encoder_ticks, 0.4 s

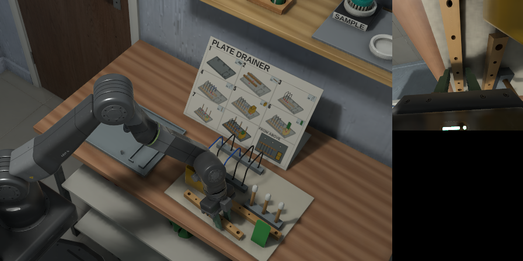R joints 48 55 77 -23 39 -113, 393 -540 29, -5 -31 -95, 99 -13 -1, 33. Torso joints 482. Base. Camera -339 -870 1429, 54 33 -77, 56 -83 4
2593,2674,2920,1784,2487,759,33,482,0,0,2048

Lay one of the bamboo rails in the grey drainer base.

2592,2674,2925,1773,2480,769,0,482,0,0,2048
